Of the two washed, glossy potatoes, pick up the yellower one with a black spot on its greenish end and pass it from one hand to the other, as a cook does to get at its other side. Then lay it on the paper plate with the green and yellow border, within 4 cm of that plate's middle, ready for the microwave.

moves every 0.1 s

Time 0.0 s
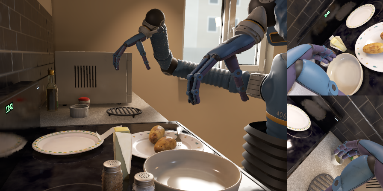C509 R490515519500600500402500478116t515473639i523611642m506611642r489611637e543517632 L547527394500600500598500522116t515527639i523389642m506389642r490388637e649536326

R501498501 L501498501
R502499497498501500500t500503501i500496500m500496500r500496500 L496500506501501500500t500497501i500504500m500504500r500504500
R504501489496502501500t500506502i500493500m500493500r500493500 L487502513503503500500t500494502i500507500m500507500r500507500
R506502482493503502500t500509502i500490500m500490500r500490500 L477505521505506501500t500491502i500510500m500510500r500510500
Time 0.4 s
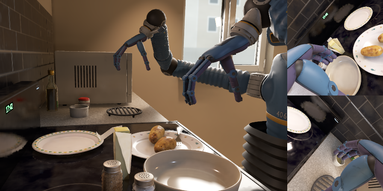C509 R491516516499600497402499480113t515478640i523605642m506605642r489606637e542517631 L544528397500600503598499519113t515522640i523395642m506395642r490394637e646537327

R507503478491504503500t500510501i500490500m500490500r500490500 L470507527507508501500t500490501i500510500m500510500r500510500
R507503477489505503500i500490500m500489500r500490500 L467509531509510501500i500510500m500511500r500510500
R508503476488505503500t500505501i500495500m500495500r500495500 L466511533511511501500t500495501i500505500m500505500r500505500
R508503476487505503500t500503502i500497500m500496500r500496500 L467513533511512501500t499497502i500504500m500504500r500504500
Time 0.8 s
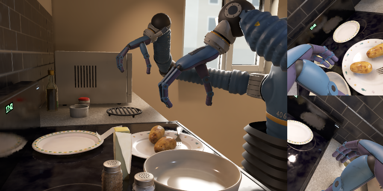C509 R493517504494598481401492488093t515487642i523594642m506594642r490595637e540521628 L530533410501599516600498504093t515513642i523405642m506406642r490405637e634542331

R508502475487506504500t500504503m500499500 L468515533512512502500t499496503i500501500m500501500e474518513
R508503476488506504500t500511503i500495500m500497500 L469518533512512502500t500489503i500505500m500503500
R509503476488505503500t500499498i500499500m500499500 L470521533511511502500t500501498i500501500m500501500
R508504477488505503500t500497500 L475524531510510501500t500503500
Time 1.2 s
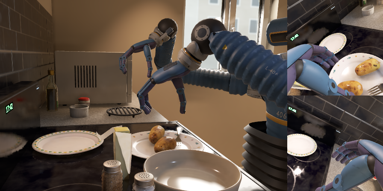C509 R496519493488593465401486498085t515492643i523592642m506592642r490594637e538525625 L517541424503595531599501487085t515508643i523409642m506408642r490406637e624550337

R507504478490504503500t500499500i500499500 L481526529509509501500t500502500i500499500
R507502480492504502500t500501498i500501500m500501500 L487525523508507501500t500499499i500499500m500499500
R506501483493503502500 L494521517506505501500
R504501489t500500498 L499514509503503501500t500500498
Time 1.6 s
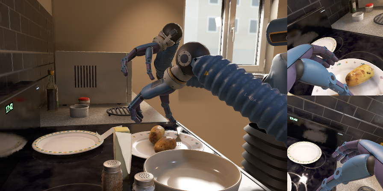C509 R497520484483588456402483504088t515490641i523593642m506593642r490594637e536528620 L512551433506591540597503478088t515510642i523407642m506407642r490406637e619559340

R503500496
R502498500499500500500 L501499502
hold
hold
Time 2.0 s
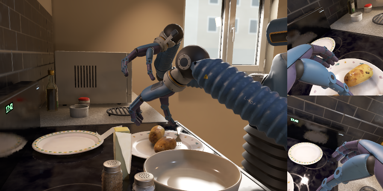C509 R498520483482588455402483505088t515490641i523593642m506593642r490594637e536529620 L512552433506591540597504477088t515510642i523407642m506407642r490406637e619560341

L501499501
hold
R501497502 L502498502
L502497502
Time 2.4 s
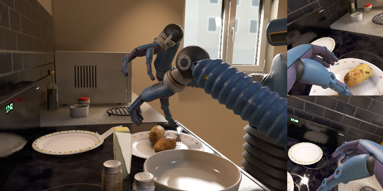C509 R498520483482588455402483505088t515490641i523593642m506593642r490594637e536529620 L512552434506591540597504477088t515510642i523407642m506407642r490406637e620560341

hold
hold
L501500502
L500508505t500496500i500504500m500504500r500504500
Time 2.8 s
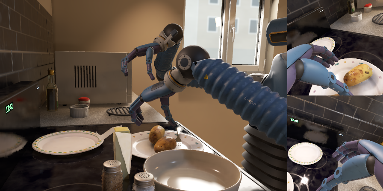C509 R498520484483588455402483505088t515490641i523593642m506593642r490594637e536528620 L512552434506591540597504477088t515510642i523407642m506407642r490407637e620560340

L500517509501500500500t500495500i500505500m500505500r500505500e500508502
L501524512i500505500m500505500r500505500
L502525512501501500500t500496500i500505500m500505500r500505500
L502522511t500496501i500505500m500505500r500505500
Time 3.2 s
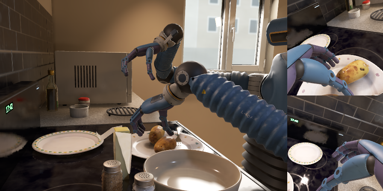C509 R498520484483588455402483505088t515490641i523593642m506593642r490594637e536528620 L512563438507591541597504477075t515504642i523415642m506414642r490414637e621564341

L501516509t500495501i500505500m500505500r500505500
L502511507t500495501i500505500m500505500r500505500
L502508506t500495501i500505500m500505500r500505500
L501503504t500495501i500505500m500505500r500505500
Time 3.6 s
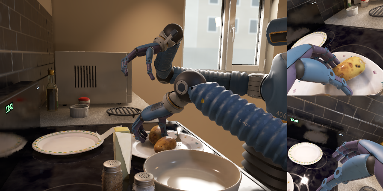C509 R498520484483588455402483505088t515490641i523593642m506593642r490594637e536528620 L513568440507591541597504476062t515498643i523421642m506421642r490420637e621568341

Lt500496501i500505500m500505500r500505500
Lt500496500i500505500m500505500r500505500
Lt500496500i500505500m500505500r500505500
Lt500496500i500505500m500505500r500505500
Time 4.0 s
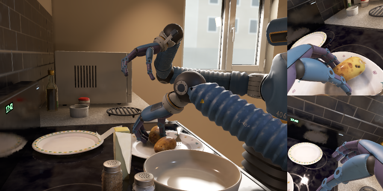C509 R498520484483588455402483505088t515490641i523593642m506593642r490594637e536528620 L513568441507591541597504476051t515493644i523426642m506427642r490427637e621568341

Lt499500500i500500499m500505500r500505500
Lt500501500m500505500r500505500
Lm500505500r500505500
Lt501487502i499507499m500502499r500502500
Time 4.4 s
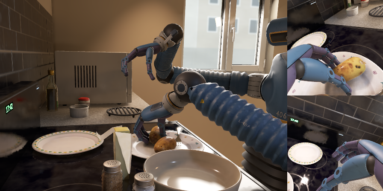C509 R498520484483588455402483505088t515490641i523593642m506593642r490594637e536528620 L513568441507591541597504476050t515494644i523426641m506431643r490433637e621568342

Lt501473502i499514498m500505498
Lt501463500i498518495m500508496
Lt501469500i498520495m500511496
Lt502470499i498524494m500515495r500502500
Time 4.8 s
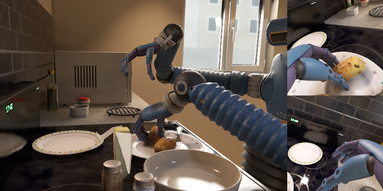C509 R498520484482588455402483505088t515490641i523593642m506593642r490594637e536528620 L513568441507591541597504476041t514483646i523426642m506429643r490433637e621568341

R502498497 L501493501i498524493r500503500
R503498490500501500500 L501484501m500516494
R504498481500502500500 L498471501499499499500i498524493r500505498
R505498473501502500500 L496460501497496498500
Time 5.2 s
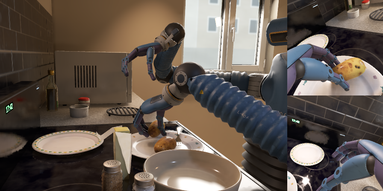C509 R499520478482588456402483506088t515490641i523593642m506593642r490594637e534527615 L512560440507591541597502478041t514484645i523427643m506430643r490435637e619565342

R505499468501502500500 L491454501496494497500e476472509
R506498467500503500500 L486452499495492497500t503469499r500503500
R506498468500503501500 L480455499494491496500
R505498472500503501500 L476461499494492497500
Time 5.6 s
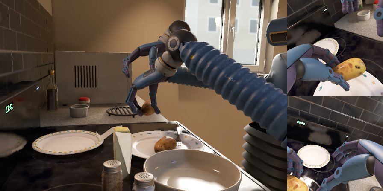C509 R500520464480588457402483510088t515490641i523593642m506593642r490594637e531524601 L505542439508593535599496489041t514485645i524427643m506430643r490436638e608553346

R504499477500502500500 L476470499495494497500
R504499482 L479479499496495498500
R503498488 L485486499
hold
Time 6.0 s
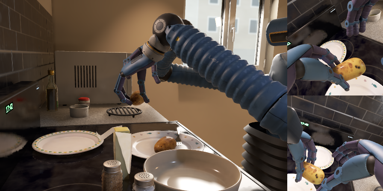C509 R501520457480588458402483511088t515490641i523593642m506593642r490594637e529522593 L497535438508595531600493495041t514485645i524427643m506430643r489436638e600545352

Lt504470499
R501498501
R501498501
Lt503469499r500501500
hold
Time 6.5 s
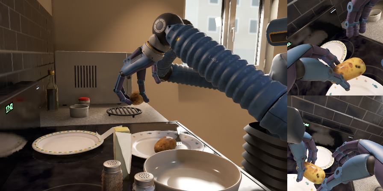C509 R501520457480588458402483511088t515490641i523593642m506593642r490594637e529522592 L497535438508595531600493495041t515485645i524427643m506430643r489436638e600545353

L500497502
hold
hold
hold
R500508497500501500500t500503500i500497500m500497500r500496500
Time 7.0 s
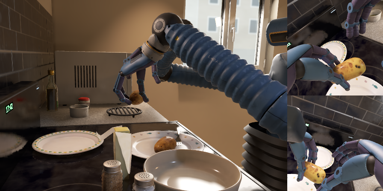C509 R501520457480588458402483511088t515490641i523593642m506593642r490594637e529522592 L497535438508595531600493495041t515485645i524427643m506430643r489436638e599545353

R498518492500502500500t500505500i500495500m500495500r500495500
R497525488500503500500i500495500m500495500r500495500
R495525488500503500500t500505501i500495500m500495500r500495500
R496522490500503500500t499505501i500495500m500495500r500495500
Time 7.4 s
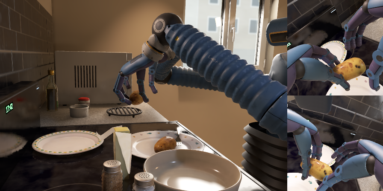C509 R500530452479588459403483514076t515496642i523587642m506587642r490587637e528526588 L497535438508595531600493495041t515485645i524427643m506430643r489436638e599545353

R497516493t499505501i500495500m500495500r500495500
R498511495500501501500t500505501i500495500m500495500r500495500
R499508497t500505501i500495500m500495500r500495500
R500504499500501500500t500504501i500495500m500495500r500495500
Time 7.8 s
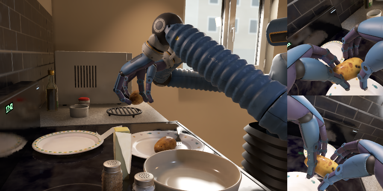C509 R498536449477588459403482516064t515502643i523580642m506581642r490581637e528529586 L497535438508595531600493495041t515485645i524427643m506430643r489436638e599545353

Rt500504500i500495500m500495500r500495500
Rt500499500i500495500m500495500r500495500
Ri500495500m500495500r500495500
Ri500499500m500495500r500495500
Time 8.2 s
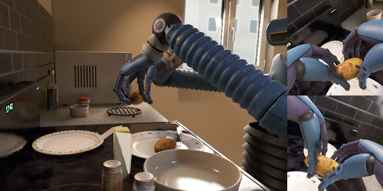C509 R498537449477588459403483517057t515503643i523575642m506574642r490574637e528529585 L497535438508595531600493495041t515485645i524427643m506430643r489436638e599545353

Ri500501500m500495500r500495500 Lt502470499r501500500
Rt500499500m500495500r500495500
Rt500511502i499493499m500497499
Rt501524503i499485497m500494498 Lr500502500
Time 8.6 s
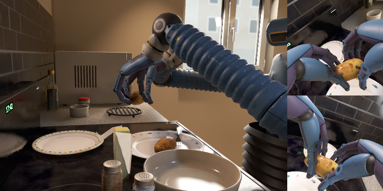C509 R498537449477588459403483517054t515503644i523574642m506571643r490568637e528529585 L497535438508595531600493495041t515485645i524427643m506430643r490435638e599545353

Rt501535502i499481495m500491496
Rt502530501m500490496
Rt502529500i498478494m500486495r500498500 Lr500499500
Rm500485495
L501498502500500500500t501485501i498512497m500507498
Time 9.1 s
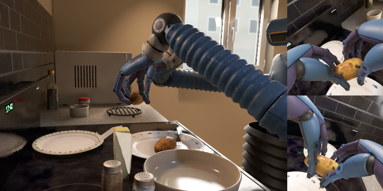C509 R498536449477588459403483517046t514512646i523573642m506571643r490566637e528529585 L497535438508595531600493495041t515485645i524427643m506430643r490435638e599545353

Lt501500500i500501500m500501500r500501500
Lt500501500i500499500m500499500r500501500
Lr500499500
Lt500499500i500499500m500499499
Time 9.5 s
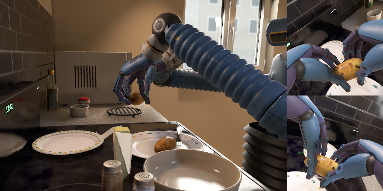C509 R498537449477588459403483517046t514512646i523573643m506571643r490566637e528529586 L497535438508595531600493495046t515487645i523425643m506428644r490435638e599545353

L501498501t501500500r500498500
Lt500504500i500495500m500495500r500495500
Lt500510499i500493500m500490499r500489499
Lt500513498i500491500m500489499r500484499
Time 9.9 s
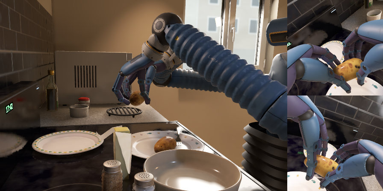C509 R498537449477588459403483517046t514512646i524573643m506571643r490566637e528529585 L497535438508595531600493495055t515492645i523421643m506422643r490428638e599545353

Rt504527500m500486495 Lt500513497i500491499m500490499r500484499
Lt500507498i500494499
Li500498500
L501493500
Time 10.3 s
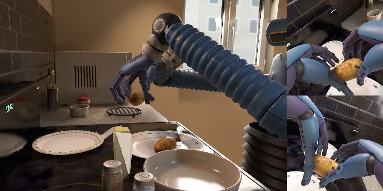C509 R498537449477588459403483517046t515512646i524573643m506571643r490566637e528529585 L497535438508595531600493495076t515504642i524412642m506413642r490413637e599545353

L500485496t500501500
L500475489
L501467481e502484498
R495497500500499500500 L503464473
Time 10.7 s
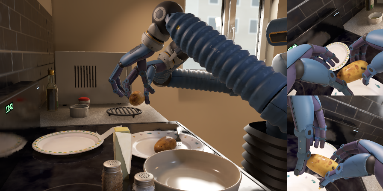C509 R498537449477588459403483517046t515511646i524573643m506571643r490566637e528529585 L497527433508595531600493495077t515504642i523413643m506413642r490412637e600540352

R483498499500498500500 L506464467499500501500
R469499497500496499500 L508470461498500502500
R458501496500495499500e499510497 L509475458498500502500
R453501495500494499500e499510495 L510480456498500502500
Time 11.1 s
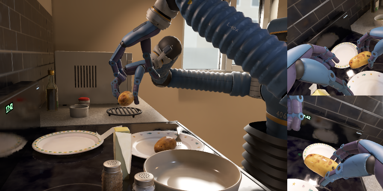C509 R487537447480589459402484512046t515511646i524573643m506571643r490566637e528530585 L499515417506595530600495495077t515504642i523413643m506413642r490412637e605535348

R450504495500493499500e499511493 L512483455498500503500
R450506495500492499500e498510488 L513485456498500503500
R451510495500492499500e498511486 L512489459498500503500
R452514495500492499500e498513484 L510493465498500502500
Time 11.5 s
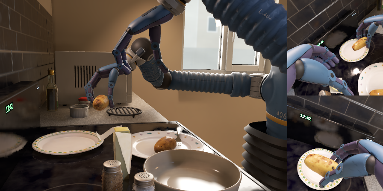C509 R466541444488590458401487501046t515511646i524573643m506571643r490566637e527533582 L504510398503596528600499495077t515504642i523413643m506413642r490412637e614534342

R452517495500492499500 L509494473498500501500
R458523496500493499500t501526500m500487496 L507496483
R465527497500494499500 L503497493
R474527498500495499500
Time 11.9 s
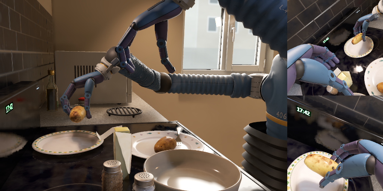C509 R449550442494591459401489490046t515511646i524573643m506571643r490566637e527538576 L506509390502597526600500495077t515504642i523413643m506413642r490412637e618534339

R483524499500497500500
R491515500500498501500
R497506501
hold
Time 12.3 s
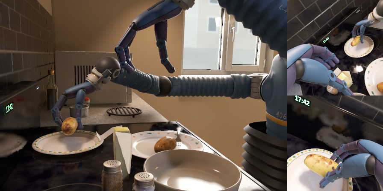C509 R444558441496591459401489486046t515512646i524573643m506571643r490566637e527541574 L506509390502597526600500495077t515504642i523413643m506413642r490412637e618534339

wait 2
L501498501
hold
L501497502500500501500
R501497502
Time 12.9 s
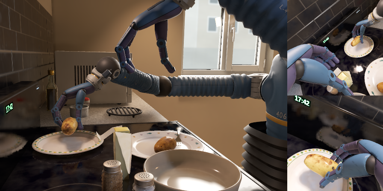C509 R444558441496591459401489487046t515512646i524573643m506571643r490566637e527541574 L506509390501597526600500495077t515504642i523413643m506413642r490412637e618534339

hold
L501498501
R501497501t503526500
hold
R501499501
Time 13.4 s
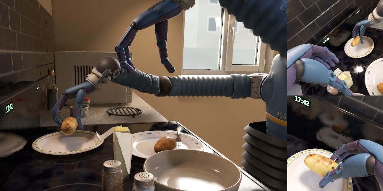C509 R444558441496591459401489487046t515511646i524573643m506571643r490566637e527541574 L506509390501597526600500495077t515504642i523413643m506413642r490412637e618534339

R500506502
R499515502
R499517502
R500515502
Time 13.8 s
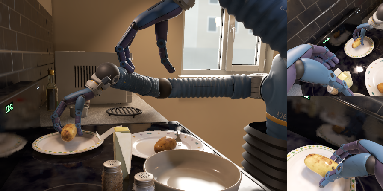C509 R443564441496591459401489487046t515511646i524573643m506571643r490566637e527544574 L506509390501597526600500495077t515504642i523413643m506413642r490412637e618534339

R501511501
R502508501
R502503501
hold
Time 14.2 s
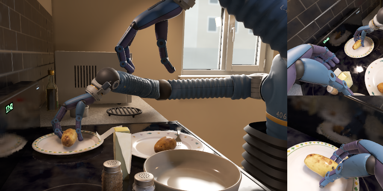C509 R443568441496591459401489487046t515511646i524573643m506571643r490566637e527546575 L506509390501597526600500495077t515504642i523413643m506413642r490412637e618534339

hold
Rt502519500i498484496m500491497
Rt501506500i499494499m500497499
Rt500500501i500501500m500501500
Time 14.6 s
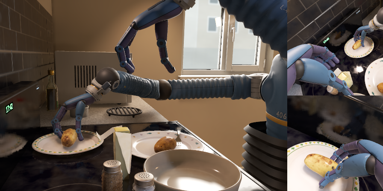C509 R443568441496591459401489487048t516510645i523574643m506572643r490566637e527546575 L506509390501597526600500495077t515504642i523413643m506413642r490412637e618534339

Rt500500501r500501500
Rr500502500
Rt500500499i500500499m500501500r500502500
Rt500498499i500503499m500503499r500504500
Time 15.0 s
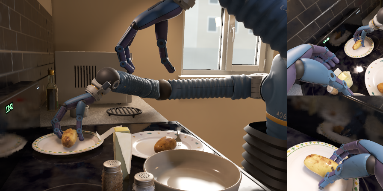C509 R443568441496591459401489487052t516508645i524575643m506574644r490568637e527546575 L506509390501597526600500495077t515504642i523413643m506413642r490412637e618534339

Rt500492498i500509499m500508499r500508500
Rt500486497i499511500m500512499r500513500
Rt500485496i499509500m500511499r500514500
Rt500491497r500512500
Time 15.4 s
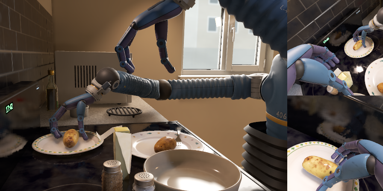C509 R443568441496591459401489487079t515493642i523587642m506586642r490583638e527546575 L506509390501597526600500495077t515504642i523413643m506413642r490412637e618534339

Rt500498499i500501500
R501496501t500502500
R501490503t500503501
R503481505
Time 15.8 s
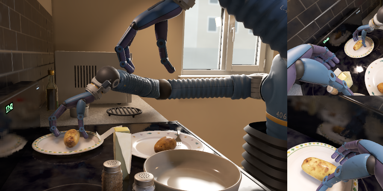C509 R443566442496591459401489487078t516495642i523587642m506588642r490588638e527546575 L506509390501597526600500495077t515504642i523413643m506413642r490412637e618534339

R506470509
R510461512
R516457515
R522456517
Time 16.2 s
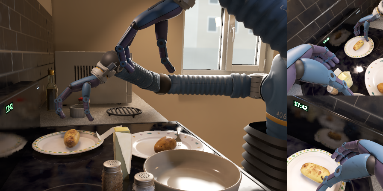C509 R448551447495591458401489487077t516495642i523587642m506588642r490588638e527539579 L506509390501597526600500495077t515504642i523413643m506413642r490412637e618534339

R528459519e501488515
R532463519
R534470518
R534475517
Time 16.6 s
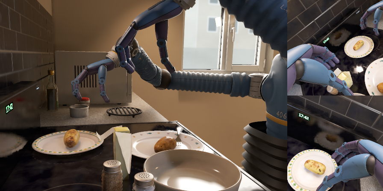C509 R461537454495591458402489487077t516495642i523587642m506588642r490588638e528533589 L506509390501597526600500495077t515504642i523413643m506413642r490412637e618534339

R529481514
R523487511
R513493506
hold
